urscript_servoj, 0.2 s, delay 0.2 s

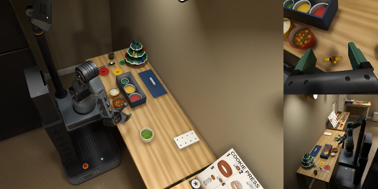R joints 71 18 139 -118 -60 -155, 280 -200 100, 67 42 -62, 53 -85 0, 76. Torso joints 484. Base. Camera -54 -964 1397, 31 52 -79, 89 -45 6
servoj([1.2453, 0.3181, 2.4346, -2.0510, -1.0455, -2.6967])
rq_move(48)
set_torso([0.484])
set_base([0.000, 0.000, 0.0000])

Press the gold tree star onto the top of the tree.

servoj([1.2489, 0.4207, 2.4355, -1.9889, -0.9988, -2.8057])
